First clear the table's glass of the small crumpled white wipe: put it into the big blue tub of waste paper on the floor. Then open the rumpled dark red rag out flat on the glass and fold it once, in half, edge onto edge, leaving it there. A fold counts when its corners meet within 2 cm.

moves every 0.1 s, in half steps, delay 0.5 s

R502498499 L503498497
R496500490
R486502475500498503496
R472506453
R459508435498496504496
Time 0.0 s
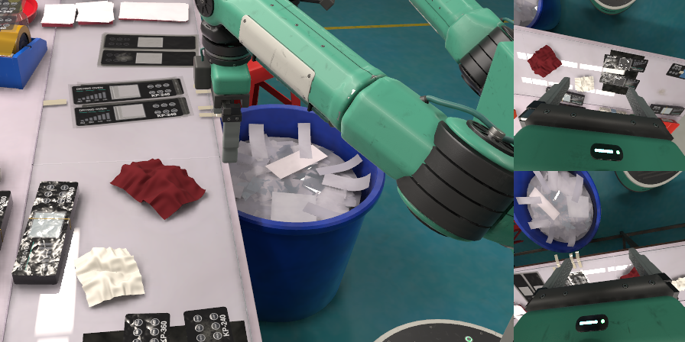C539 R522676563500600500516500401110e597636618 L498639447501600500515500401110e558596377

R449512420498494504500
R443514414498494507497
R442514413498494507500e418458449
R442514413498494507496
R442512413498494507500
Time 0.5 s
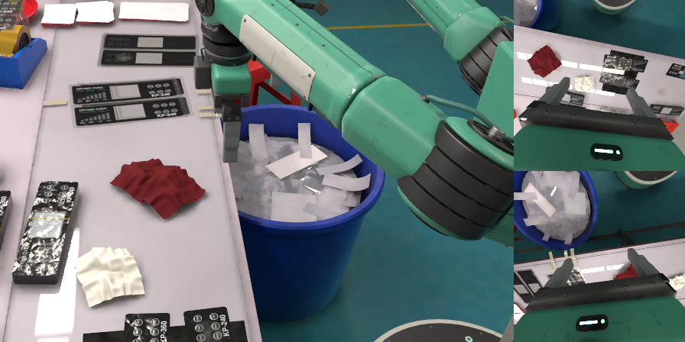C539 R517677555499600500518500402102e589631615 L498639447501600500515500401110e558596377

R442514413498496507497
R442514413498496507500
R441514411498494507497e427484429
R441512411498494507500e430490426
R441514411498494507496e433492421
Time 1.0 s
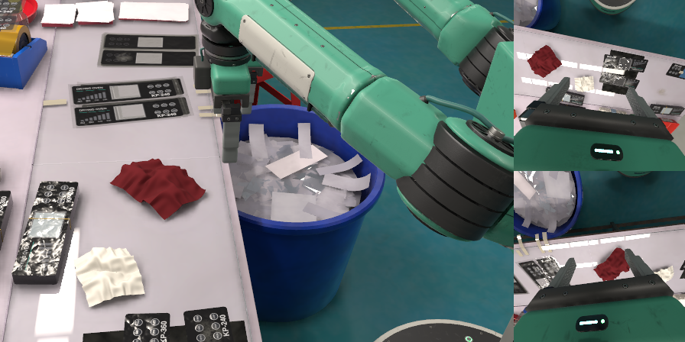C539 R501682532494600498523500403095e568621602 L498639447501600500515500401110e558595377

R440514414498494507500
R440514414498494507497
R440512414498494507500
R441514411498494507496
R440516414498496507500e453514411
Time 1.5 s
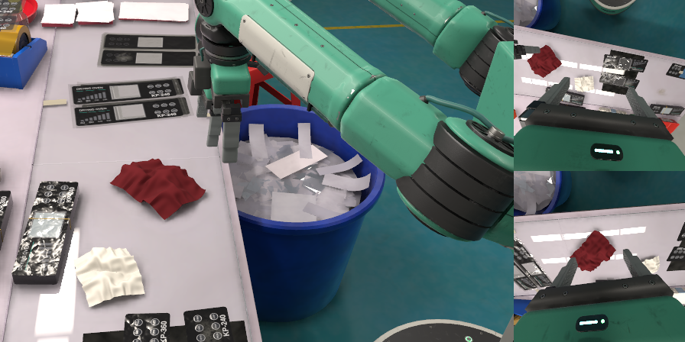C539 R485687508489599497528500404085e549618583 L498639447501600500515500401110e558595377

R442520415498494507497e456518408
R440524417498494507500e461524407
R442532418498494507500
R443540423
R444548427
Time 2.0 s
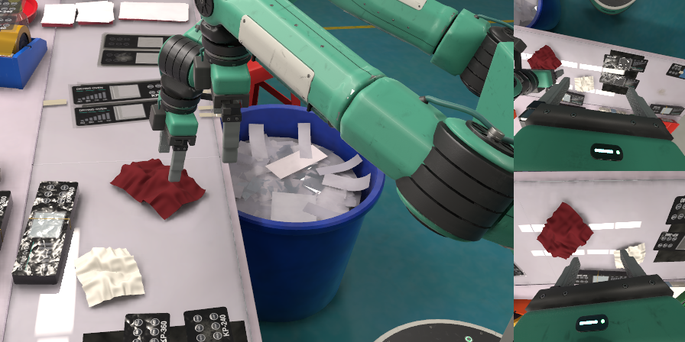C539 R469692485485599494532500405078e535620561 L498639447501600500515500401110e558595377

R446552433500500503500
R453556440
R463548455
R474534470
R484518485
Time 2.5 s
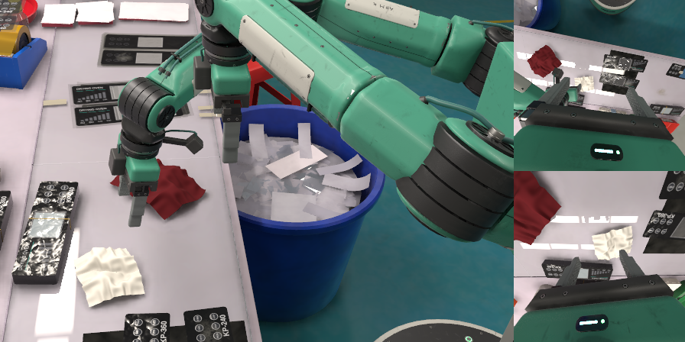C539 R454702464482598493536500407075e526629536 L498639447501600500515500401110e558595377

hold
hold
hold
hold
hold
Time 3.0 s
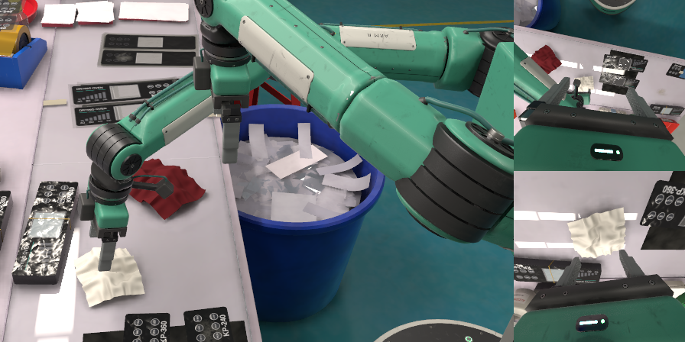C539 R445713453481598493536500407075e524641518 L498639447501600500515500401110e558595377

R503496500
R504494502
hold
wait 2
R506510500
R511524501e500510494
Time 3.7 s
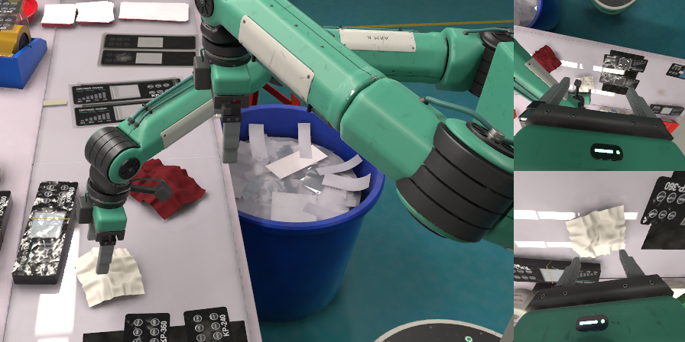C539 R444713453481598493536500407075e524641518 L498639447501600500515500401110e558595377

R515538502
R515540502
R514538504
R511528504
R508512503
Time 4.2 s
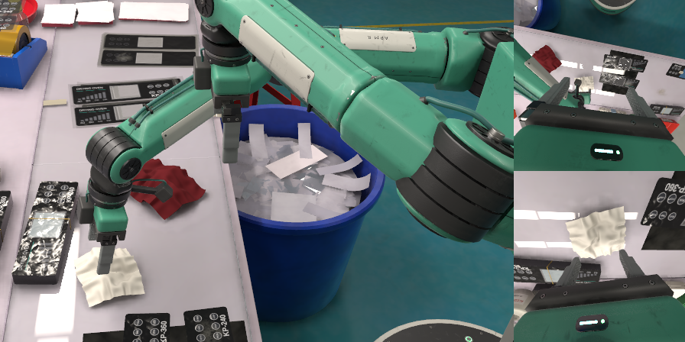C539 R445715453481598493536500407075e524641519 L498639447501600500515500401110e558595377

R504502502
hold
hold
hold
hold
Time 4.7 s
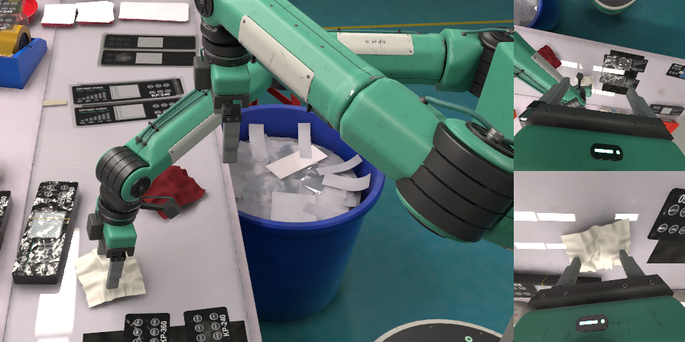C539 R448724454481598493536500407075e524645521 L498639447501600500515500401110e558595377

R503500500
R503504500
R503508500
R503510500
R503510500
R503510500
R503508500
R503508500
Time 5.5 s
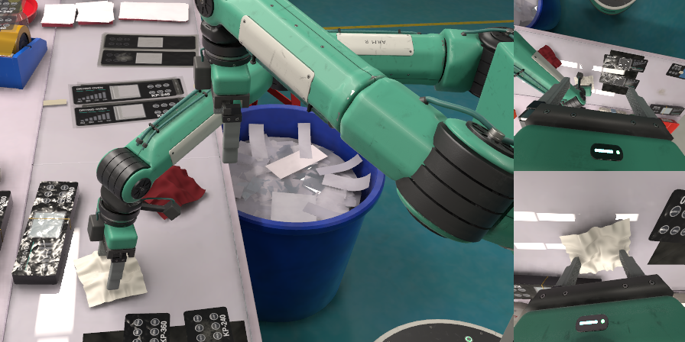C539 R448725454481598492536500407075e524645521 L498639447501600500515500401110e558595377

R503498500
hold
hold
hold
hold
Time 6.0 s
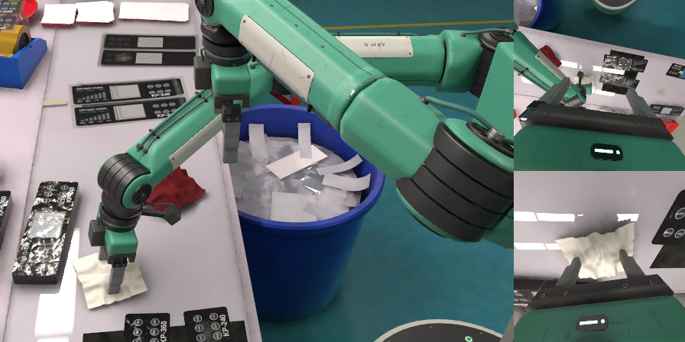C539 R448727454480598493536500407075e524647520 L498639447501600500515500401110e558595377

hold
R501498502500500500490
R501498502500500500490
R502500499500500500490
R503500497500500500490
R503500500500500500490
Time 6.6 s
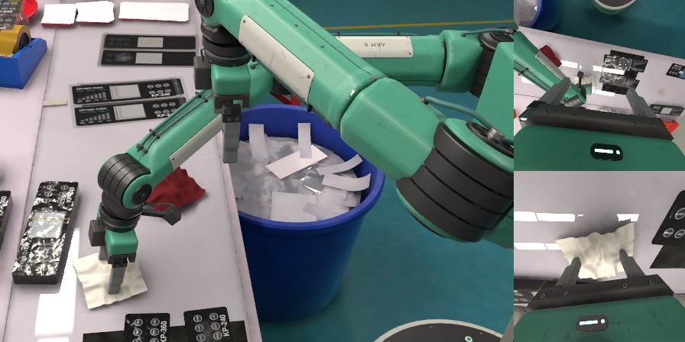C539 R448727454481598493536500407075e524647520 L498639447501600500515500401110e558595377

R503500500500500500490
R503500500500500500490
R503500500500500500490
R503500500500500500490
R503500500500500500490
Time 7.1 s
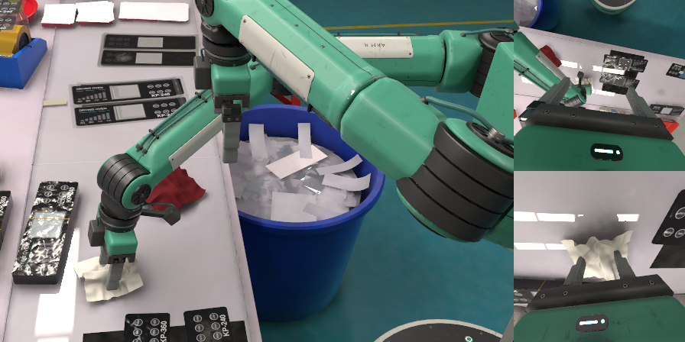C539 R448727454481598493536500407055e524647520 L498639447501600500515500401110e558595377

R503500500500500500490
R503500500500500500490
R503500500500500500490
R503500500500500500492
R503500500500500500492
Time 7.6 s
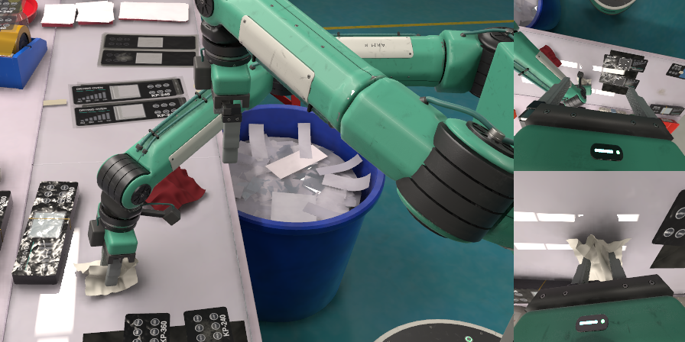C539 R448727454481598493536500407026e524647520 L498639447501600500515500401110e558595377

R503500500500500500495
hold
hold
hold
hold
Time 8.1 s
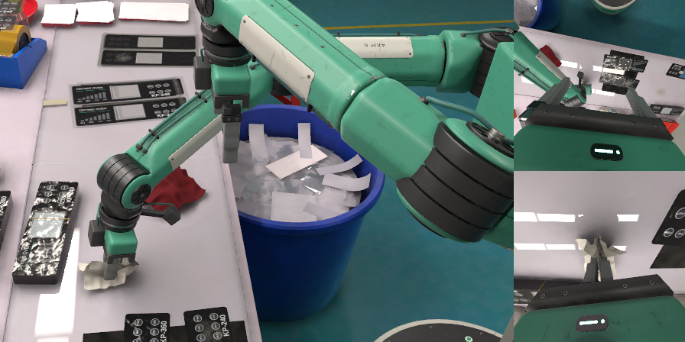C539 R448727454481598493536500407006e524647520 L498639447501600500515500401110e558595377

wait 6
R503480500
R503458500
R500432500
R503420500
R504426499e503464503
R503448500e504472499
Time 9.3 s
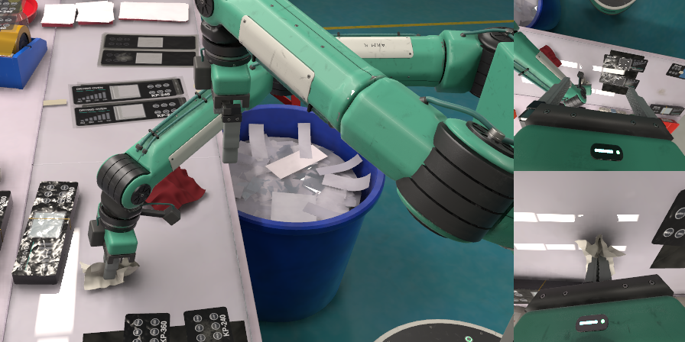C539 R448726454481598493536500407003e524647520 L498639447501600500515500401110e558595377

R501472502
R502490499500500500500
R502496499
hold
hold
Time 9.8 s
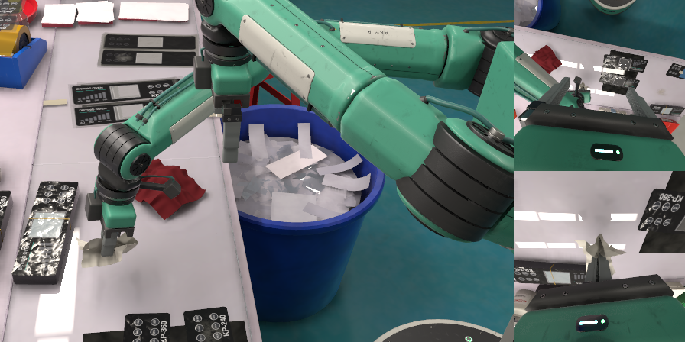C539 R448710454481598493536500407003e525637523 L498639447501600500515500401110e558595377

hold
R516498518
R531498539
R550494566
R563494583
R570494595500500500500e524474612
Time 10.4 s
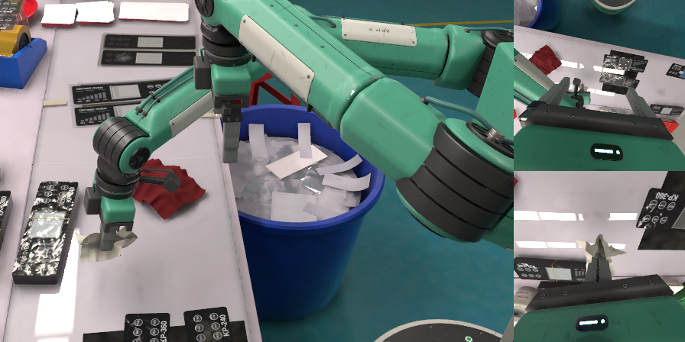C539 R448709454481598493536500407003e525636523 L498639447501600500515500401110e558595377

R574498600e532478613
R576496598e540480609
R576498598e547488608
R576496598e552490601
R574496600500500500500
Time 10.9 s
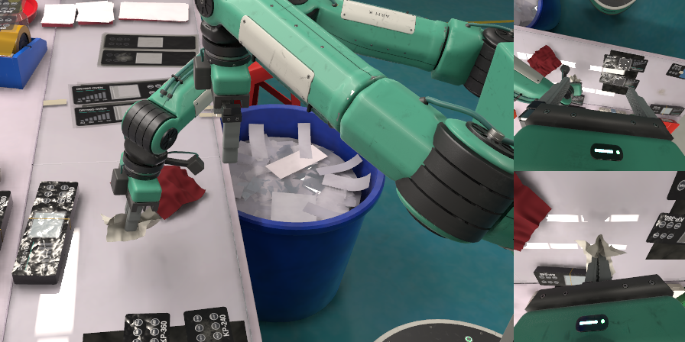C539 R461708471480598493536500407003e528631547 L498639447501600500515500401110e558595377

R574496600
R576498601
R574496600e577504587
R576496598
R576496598
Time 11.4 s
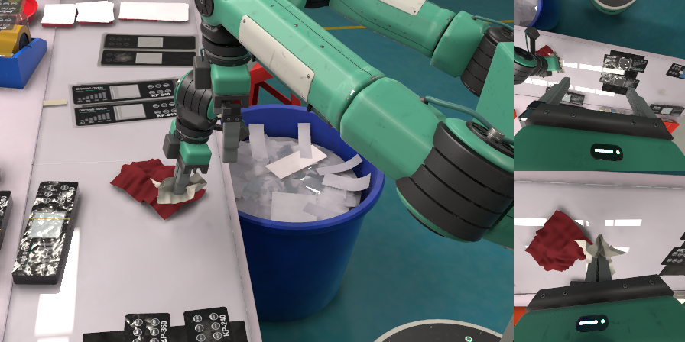C539 R480708497480598492536500407003e542627576 L498639447501600500515500401110e558595377

R574498600
R573498598
R574498597
R574500600
R573504601
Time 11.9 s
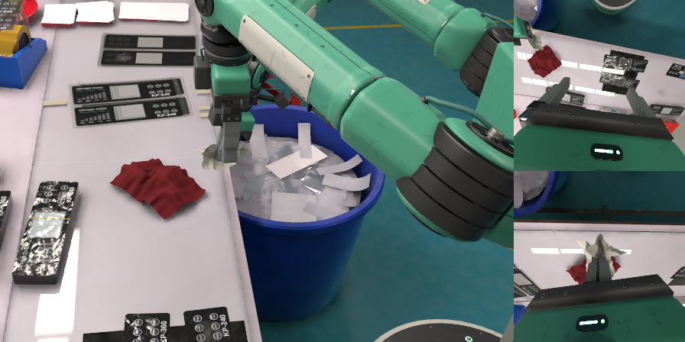C539 R499707524480598492536500407003e565630602 L498639447501600500515500401110e558596377

R570510601
R567518601
R563528602e620552512
R559534600502502499500e608552501
R548536588500516497500
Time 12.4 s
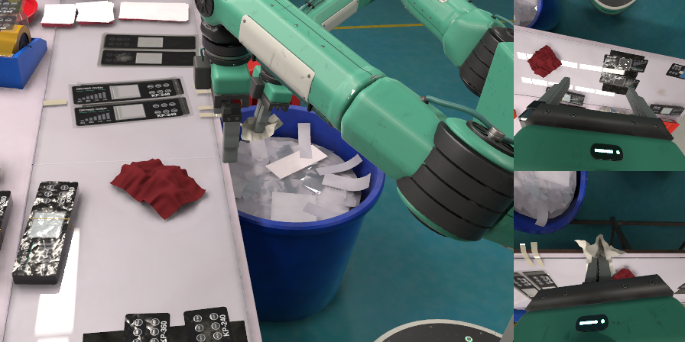C539 R518708551480598492536499407003e598642619 L498639447501600500515500401110e558596377

R539540578500530494500
R532542570500538494500
R528544568499540493500
R524548567499540493500e527508498
R523552565499542493500e519510497
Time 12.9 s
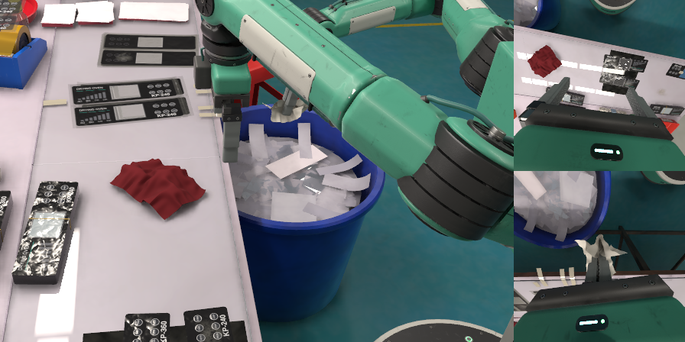C539 R534715577481598492532499405003e629655622 L498639447501600500515500401110e558595377

R520556565498542494500e511506498
R519560564499540496500e498488501
R516564563500540494500e484472506
R512566562499542493500e465460509
R512566562498542494500e453454510
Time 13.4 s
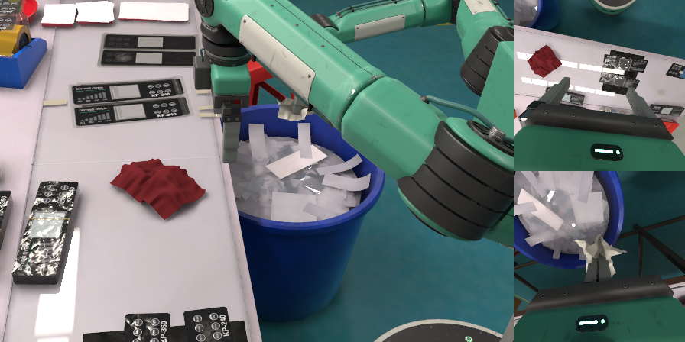C539 R540728596485599497496497400003e638658620 L498639447501600500515500401110e558596377

R511566565499540496500e446456508
R513566563500540494500e443470505
R512566562499540493500e429478504
R512568559498542494500e426486501
R509570556499542496500e421498498
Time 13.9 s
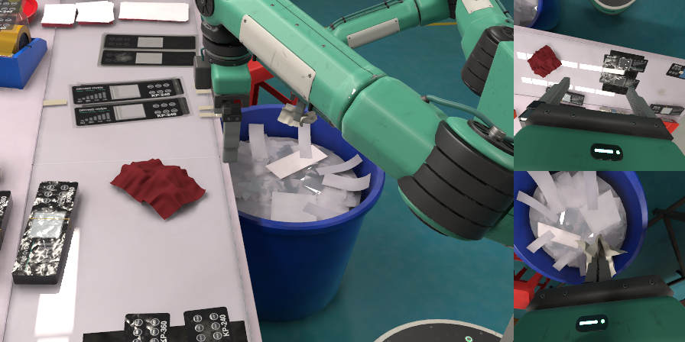C539 R544749615491600500456496410002e633650622 L498639447501600500515500401110e558596377

R508572549500540494500e417510493
R507578542499538493500e412520487
R506590534499526496500e406538478
R505604530500512500500
R504610520
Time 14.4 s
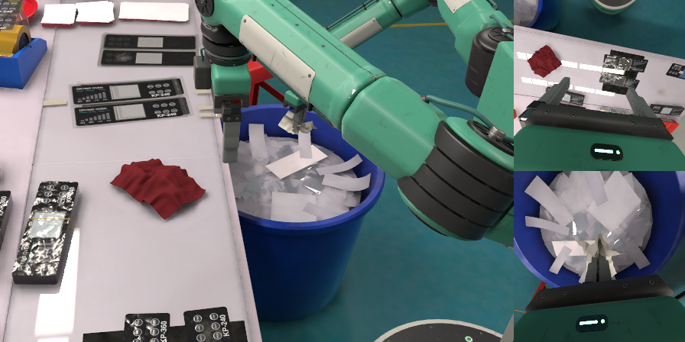C539 R547766629497600501428498430002e616645622 L498639447501600500515500401110e558596377

R502602511
R503578503
R503554500e483560478
R502524499e495534488
R502506499e499518496
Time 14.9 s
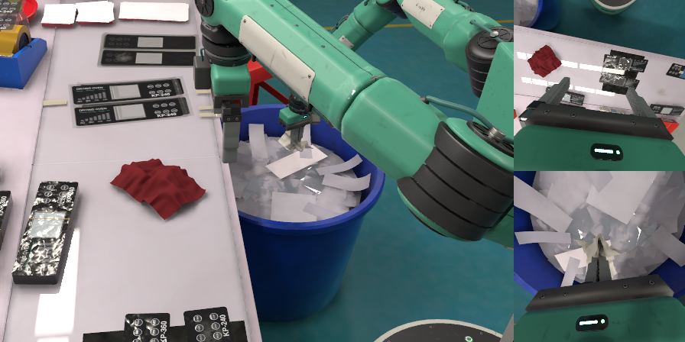C539 R548792638500600500416500445002e593657616 L498639447501600500515500401110e558596377

R499496498
hold
R502496499500500500510
R502496499500500500507
hold
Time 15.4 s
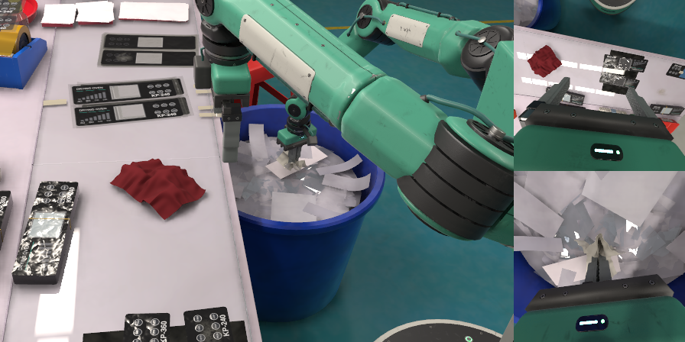C539 R548806639500600500416500445002e588669612 L498639447501600500515500401110e558596376

R502496499500500500497
R502496499500500500515
hold
hold
hold
